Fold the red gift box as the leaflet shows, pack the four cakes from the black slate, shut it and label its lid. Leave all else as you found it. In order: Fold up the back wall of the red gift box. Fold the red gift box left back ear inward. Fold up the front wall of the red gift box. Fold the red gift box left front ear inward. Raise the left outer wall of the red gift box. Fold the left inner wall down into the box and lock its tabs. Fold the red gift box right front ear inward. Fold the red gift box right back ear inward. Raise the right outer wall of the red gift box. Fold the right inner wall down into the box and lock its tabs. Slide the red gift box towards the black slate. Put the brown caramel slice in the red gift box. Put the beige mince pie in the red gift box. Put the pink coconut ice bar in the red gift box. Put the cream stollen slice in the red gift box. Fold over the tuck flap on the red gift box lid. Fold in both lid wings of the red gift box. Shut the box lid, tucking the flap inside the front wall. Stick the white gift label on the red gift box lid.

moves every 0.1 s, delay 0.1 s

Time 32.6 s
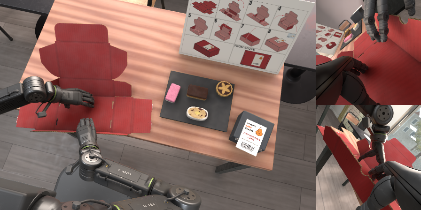C573 R431743295493598521467478592081t512490603i518589604m503589605r489591602l477586587e512695236 L421750326503600501400503494081t513508603i518411604m505412605r489410602l476412586e329701295

R499519512489502496500 Lt503499500
R503511517482501496500 Lm501503502
R504503521474499497500
R504500518472499499500
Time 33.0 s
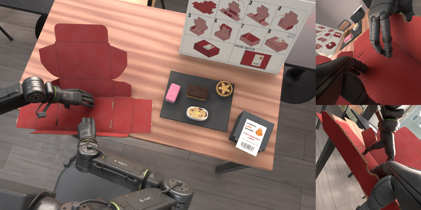C573 R432748299497600504468496595081t512490603i518589604m503589605r489591602l477586587e510695245 L421750326503600501400503494081t514508603i518411604m504412605r489410602l476412586e329701295

R503502513476499501500 Lt502499500m500502502
R501504507483499501500
R501505503 Lm500502502
Lm500502502
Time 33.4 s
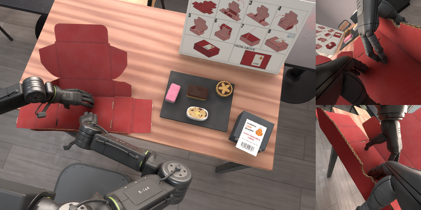C573 R432747302496598483467515593081t513489603i518589604m504588604r489591602l477586587e509693253 L420750326503600501400503494081t514507603i518411604m504411606r489410602l476412586e329701295

Rm500502502
R501506500497500500500m500503502 Lt501499500m500501501
hold
Rm500504502
R501507499m499505501
Rm499506501
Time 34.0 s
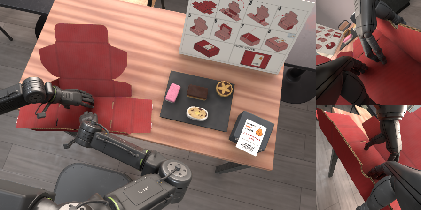C573 R432747302496598483466515593081t513489603i518589604m503587605r489591602l477586587e509692253 L420750326502600501400502494081t513507603i518411604m503411605r489410602l476412586e329701295

hold
Rm499507501 Lm501501502
hold
Rm500508501 Lm501500502
Rm500508500 Lm501500501
Rm500509500
Rm500509499
hold
Rm500510499 Lt502500501
Lm501500501
Rm500511499 Lm501499501
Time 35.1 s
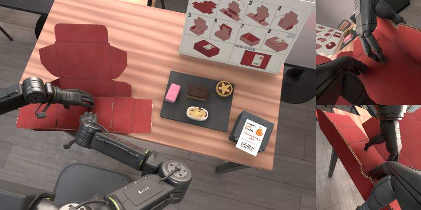C573 R432747302496598483466515593081t513489603i518589604m503588606r489591602l477587586e509692253 L420750326502600501400502494081t513507603i518411604m503411605r489410602l476412586e329701295

R501508500m499511498
hold
Rm499511498 Lm502498501
Rm499512498
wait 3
Rm500512498
Lm501497500
Rm500513498
hold
Rm499513498
hold
Rm499514498
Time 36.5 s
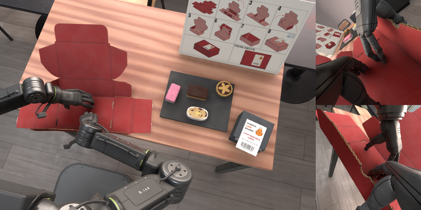C573 R432747301496598483466515593081t513489603i518589604m503589605r489591602l477587586e509692253 L420750326502600501400502494081t513506604i518411604m503411605r489410602l476412586e330701295

Lm502497501
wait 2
Rt501500500m499514498 Lm502496501
hold
Rm499515498
hold
Rt499500500 Lm502496500
Rm500515497
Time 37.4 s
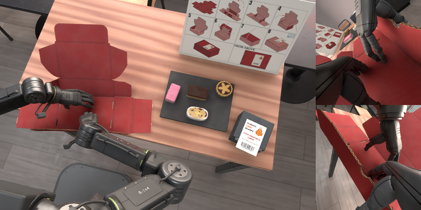C573 R432747301496598483466515593081t513489603i518589604m503589606r489591602l477587586e509692253 L420750326502600501400502494081t513506604i518411604m503411605r489410602l476412586e329701295

hold
Rm500516496
hold
Rt500501500
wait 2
Lm502495500
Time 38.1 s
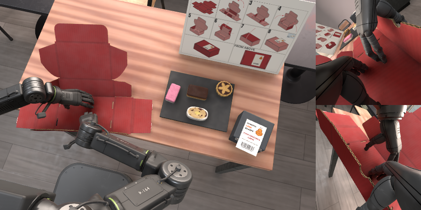C573 R432747301496598483467515593081t513490603i518589604m503589606r489591602l477587586e509692253 L420750326502600501400502494081t513506604i518411604m503411605r489410602l476412586e329701295

Rt500501500m500516496 Lt503500499
hold
hold
Lt502500500
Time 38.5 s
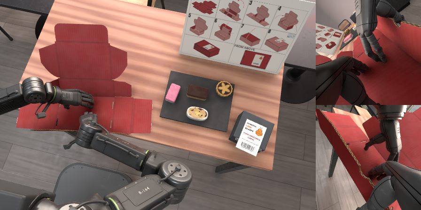C573 R432747301496598483467515593081t513491603i518589604m503592605r489591602l477587586e509692253 L420750326502600501400502494081t514507603i518411604m503410605r489410602l476412586e329701295

Rt499501500
Rm499510498
Rt500502500m499506499 Lt501500500
Rm499502500 Lm501496500
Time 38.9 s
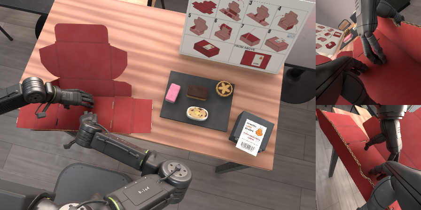C573 R432747302496598483466515593081t513493603i518589604m503600603r489591602l477587586e509693253 L420750326502600501400502494081t514507603i518411604m503410605r489410602l476412586e329701295

Rm499500501
Rt500501500m499498501
Rm499496502
Rm499494502 Lt501500500
Rm499492503
Rm499490503
Rm499489503 Lt500500501
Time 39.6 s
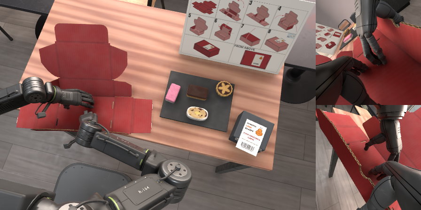C573 R432747302496598483466515593081t513493603i518589604m503598603r489591602l477587586e509692253 L420750326502600501400502494081t514507603i518411604m503410605r489410602l476412586e329701295

Rm500487504 Lt500500501m501497500
Rt500501501m500486504 Lt499500500
Rm499485504
Rm499483504
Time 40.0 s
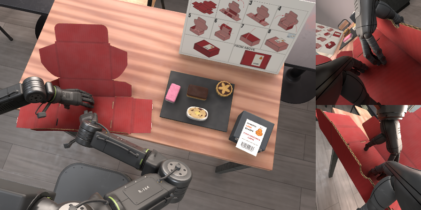C573 R432747302496598483466515593081t513493603i518589604m504597603r489591602l477587586e509692253 L420750326502600501400502494081t514507603i518411604m504410605r489410602l476412586e330701295

Rt500501500m499482504
Rm499481504
Rm499480504 Lm501497501
Rm499479504
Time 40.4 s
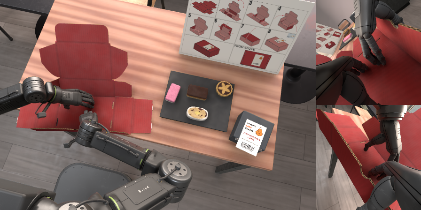C573 R432747302495598483466515593081t513494603i518589604m503595604r489591602l477587586e509692253 L420750326502600501400502494081t514506603i518411604m504410605r489410602l476412586e330701295

Rt501500500m500478503 Lt498500500
Rm500478503
Rm500480502 Lm500498501
Rm500482502 Lm499498501
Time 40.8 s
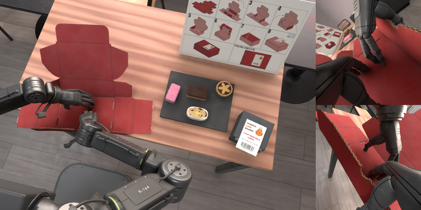C573 R432747302496598483466514593081t514493603i518589604m503588605r489591602l477587586e509692253 L420750326502600501400502494081t514506603i518411604m504409605r489410602l476412586e330701295

hold
Rm500486502 Lm499499501
Rt500501500m500489502
Rm499491502 Lm499499501
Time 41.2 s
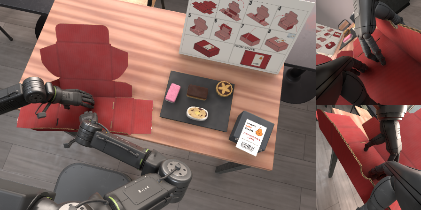C573 R432747302496598483466515593080t514493603i518589604m504582606r489591602l477587586e509692254 L421750325502600501400502494081t514506603i518411604m504409605r489410602l476412586e330701295

Rm499494502
Rt499501500m499497502 Lt498500500
Rt499500500m499498502 Lm498500501
Rm500500502
Rm500501502 Lt497500500
Rm500503502
Rm500504501
Rm500505501 Lm499501501
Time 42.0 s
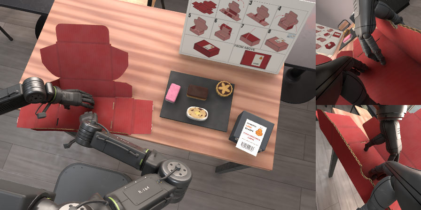C573 R432747302496598483466515593080t513493603i518589604m503583606r489591602l477587586e509692253 L421750325502600501400502494081t513506603i518411604m503409605r489410602l476412586e330701295

Rm500507501
Rm500508500
Rm499509500
Rm499510500 Lt498500500m499501501
Rm499511500
Rm500512499 Lm499502501
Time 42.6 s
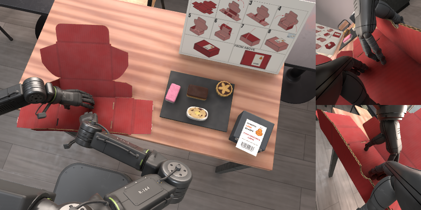C573 R432747302496598483466515593081t513493603i518589604m503584606r489591602l477587586e509692253 L421750325502600501400502494081t513506603i518411604m503409605r489410602l476412586e330701295

Rm500513499
Rm500514498 Lm500502501
Rm500515498 Lt499500500
Rt501500500m500515498
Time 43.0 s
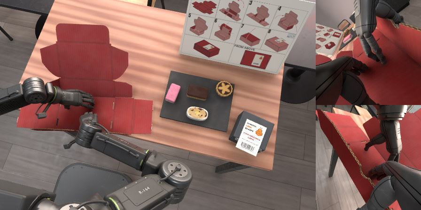C573 R432747301496598482466515593081t513493603i518589604m503585606r489591602l477587586e509692253 L421750325502600501400502494081t512506603i518411604m503410605r489410602l476412586e330701295

Rm500516498 L496498500499499501500
Rm500516498 L493485498500498501500m501502502
Rm499516497 L486475495501492497500t501501500
Rt499497500m499507499 L477470492504485492500t501504501m501501500
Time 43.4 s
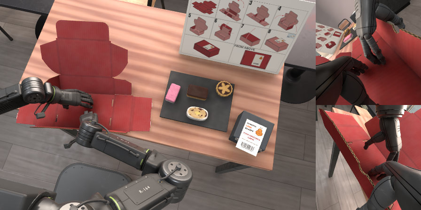C573 R432747302496598482466515593081t514493603i518589604m504602602r489591602l477587586e509693253 L419746325502600501400502491081t512506603i518411604m503411606r489410602l476412586e327701295

Rt499496500m498499501 L467473488506478486500m500499499
Rm498494503 L459477485508472482500
Rm498490504 L455480484509468479500t500501500
Rm499487505r501498501 L454481484510467478500e457499413
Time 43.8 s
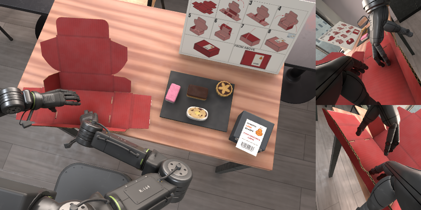C573 R432748302496598482466515593081t513489603i518589604m503605601r489591602l477587586e509693253 L407738322518598512409521464081t513510603i518411604m503410606r489410602l476412586e310700279

Rm499484505 L453483484511467479500e470501400
Rm500482505 L451485483512467480500
Rm500479505 L448490482513466482500
Rm500479505 L444495479514466485500
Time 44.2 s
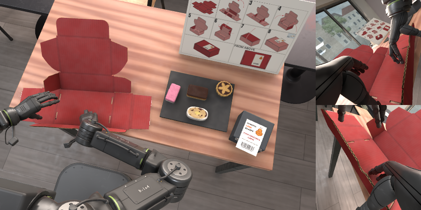C573 R432747302496598483466515593081t513489603i518589604m503600602r490589603l477587586e509692253 L393732317533588533437547438081t512511603i518411604m503410605r489410602l476412586e303700245

Rm500479504 L451501470514467489500
Rm500480504r500501499 L463504459513469493500
Rm499481503 L487506458510473497500
L512506467506479499500
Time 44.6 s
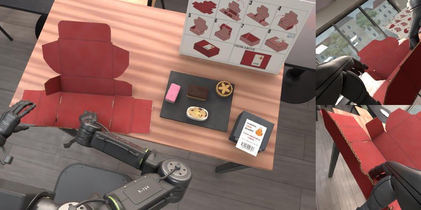C573 R432747302496598483466515593081t513489603i518589604m504587605r490590602l477587586e509692253 L380732307528578556466562429081t512510603i518411604m503410605r489410602l476412586e324695204

L527504486503487500500
Rt500501500m499493502 L531502505
Rm499496502 L523500521501501500500
Rm499499502 L513498530500506499500
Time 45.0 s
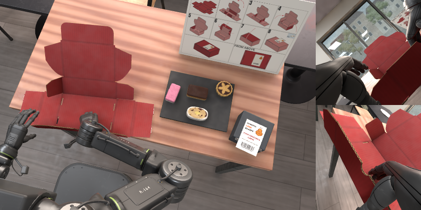C573 R432747302496598482466515593081t513489603i518589604m503580606r490590602l477587586e509692254 L388733305521576561474564428081t512510603i518411604m503410605r489410602l476412586e344696197

Rm499502502 L510497533501511499500
Rm499504502 L514497532502515498500
Rt500501500m499506502 L521496527504520497500
Rm499508501 L527496521506524497500
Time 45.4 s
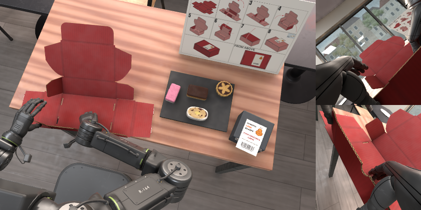C573 R432747302496598482466515593081t513490603i518589604m503580606r490590602l477587586e509692254 L393732315532575558465567434081t511513602i518411604m503410605r489410602l476412586e331706214

Rt500500501m500510501 L531497513506524496500t502497501
Rt500499500m500512500 L533498506505523497500
Rm500514500 L534500499502518498500t504496502
Rm500515499 L535501493500514500500
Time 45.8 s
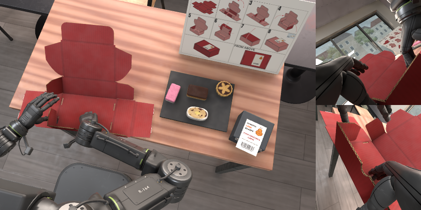C573 R432747302496598482466515593081t513490603i518589604m503582606r490590602l477587586e509692253 L405731318549570552452571449081t511512602i518411604m503410605r489410602l476412586e318709233

Rm500516499 L533502488498507502500
Rm501516499 L529503484496501503500t503497501
Rm501514499 L521502485496497503500t503498501
L512502489
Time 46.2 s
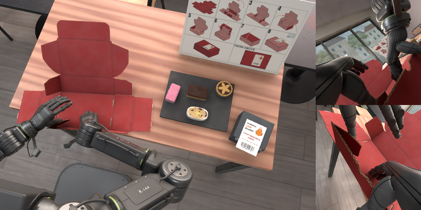C573 R432747302496598483467515593081t513489603i518589604m503596604r490590602l477587586e509692253 L414732313549573548448568449081t513509604i518411604m503410605r489410602l476412586e323711234

Rm501503500 L496500501500499500500
Rm500497501 L479498513503502496500t501501500
Rm500494502 L462497518505502495500
Rm500491503 L450498515505499495500t500503499
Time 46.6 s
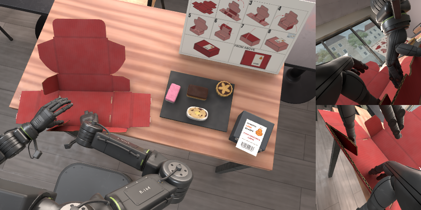C573 R433747302495598483466515593081t513489603i518589604m504602602r490590602l477587586e509693253 L410732315551571549449571451081t514508604i518411604m503410605r489410602l476412586e319710235

Rm500488504 L441499507504496496500t499503499
Rm500487504 L437501499503494497500
Rm500485504 L448501496t498501500
Rm500483504 L468501496
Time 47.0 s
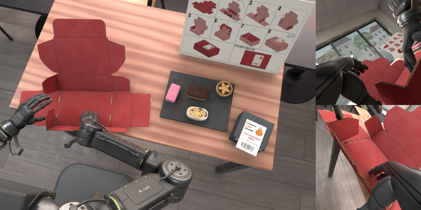C573 R432747302495598483466515593081t513489603i518589604m503600603r490590602l477587586e509693253 L391731317551567554454574451081t514511603i518411604m503410605r489410602l476412586e309702230

Rt500502500m500481504
Rm500480504
Rt500503501m500480504
Rt500503501m500481504
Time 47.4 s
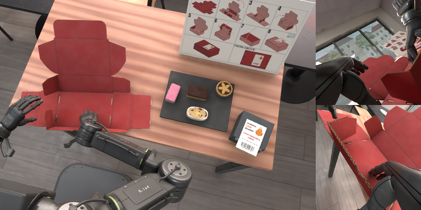C573 R432747302496598483466515593081t513490603i518589604m504593604r490590602l477587586e509692253 L387731316551567554454575451081t513511603i518411604m503410605r489410602l476412586e307700228

Rt500504501m500482503
Rt500504501
Rt500504501m499487502
Rm499492502
